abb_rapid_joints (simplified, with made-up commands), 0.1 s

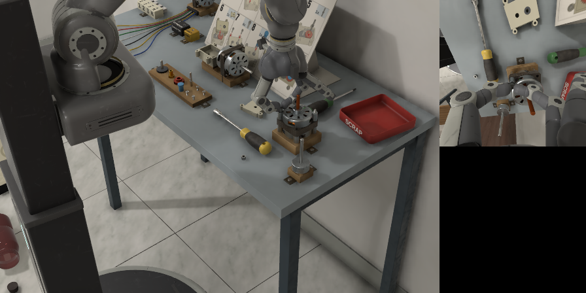R joints 13 38 14 121 -28 27 13, 507 -10 100, 0 0 -100, 100 -4 0, 3, tips 0 -16 159, 30 122 160, 0 11 161, -30 125 157. Torso joints 858. Camera -217 -1133 1046, 34 70 -62, 88 -47 -4
MoveAbsJ [13.3,38.0,13.5,121.2,-28.4,26.6,13.1], v10, fine, tool0;
g_MoveTo 3.5;
Set_thumb [0.0,-15.5,158.6];
Set_index [30.3,121.5,159.9];
Set_middle [0.0,11.3,160.7];
Set_ring [-30.3,124.8,156.8];
Set_torso [857.6];

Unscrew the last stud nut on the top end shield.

MoveAbsJ [15.6,38.5,16.2,121.2,-32.6,27.1,3.4], v150, fine, tool0;
g_MoveTo 0.0;
Set_thumb [0.0,-12.1,155.9];
Set_index [30.3,121.5,158.9];
Set_middle [0.0,6.6,156.9];
Set_ring [-30.3,119.8,160.8];
